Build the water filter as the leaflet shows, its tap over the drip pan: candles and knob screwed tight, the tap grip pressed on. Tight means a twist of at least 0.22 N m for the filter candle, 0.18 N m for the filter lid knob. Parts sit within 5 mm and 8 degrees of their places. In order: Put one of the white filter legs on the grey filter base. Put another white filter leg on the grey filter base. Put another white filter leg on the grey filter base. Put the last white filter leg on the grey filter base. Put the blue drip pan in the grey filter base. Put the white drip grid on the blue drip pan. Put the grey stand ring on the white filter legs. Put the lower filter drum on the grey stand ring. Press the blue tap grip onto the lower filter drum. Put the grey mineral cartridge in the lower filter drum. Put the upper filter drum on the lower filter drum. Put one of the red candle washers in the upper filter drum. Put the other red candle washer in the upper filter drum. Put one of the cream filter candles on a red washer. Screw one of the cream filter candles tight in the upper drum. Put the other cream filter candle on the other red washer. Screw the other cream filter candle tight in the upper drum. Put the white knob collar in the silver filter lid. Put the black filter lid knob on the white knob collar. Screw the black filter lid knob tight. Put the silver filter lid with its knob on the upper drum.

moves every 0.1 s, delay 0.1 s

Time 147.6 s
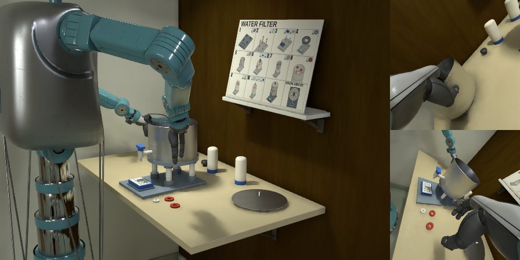C513 R484608607500600500512500599056t515511624i524582625m506582625e484519523 L452636759519598507409521464000t524440611i522427627m503440627e362558727

L506461495
L508455491
L512452485501501498500
L515453480501502498500e496491507
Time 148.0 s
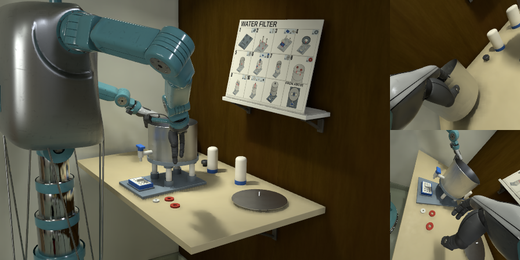C513 R484608607500600500512500599056t515511624i524582625m506582625e484519523 L453623757518598507409520464000t524441612i521426627m503442627e356556729

L517454476e501492506
L517454475501502499500e505493505
L517455475501502499500e508494504
L517456474501502498500e510495504
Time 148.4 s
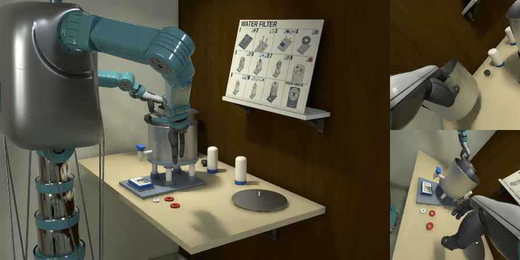C513 R484608607500600500512500599056t515511624i524582625m506582625e484519523 L460605747518598506408519466000t524441612i521426627m503442627e356552732

L515456472501502498500e512495503
L512457470e513495502
L508460466502502499500e512496501
L503464462502502499500e512498500
